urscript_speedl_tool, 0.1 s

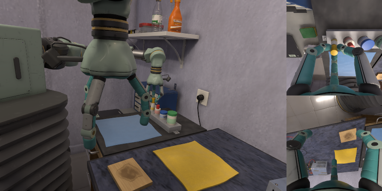R -56 142 294, 0 100 0, 22 0 97, 123, tips 0 -70 147, 60 35 147, -60 35 147. L 76 284 895, 0 100 0, 85 0 -53, 17, tips 0 17 147, 15 -9 147, -14 -7 146. Base. Camera 529, 2 28 96, 100 -7 0

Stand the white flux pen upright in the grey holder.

speedl(in_tool([-0.002, 0.000, -0.003, -0.03, 0.00, -1.77]), a=5) # right
rq_move(63) # right
set_thumb([0.000, 0.014, 0.004]) # right
set_index([-0.028, -0.019, 0.004]) # right
set_middle([0.028, -0.019, 0.004]) # right
speedl(in_tool([-0.055, 0.007, -0.117, 0.00, 0.00, 0.00]), a=5) # left
rq_move(210) # left
set_thumb([0.000, 0.028, 0.000]) # left
set_index([0.031, -0.020, 0.001]) # left
set_middle([-0.030, -0.014, 0.000]) # left
set_base([0.000, 0.000, 0.00])
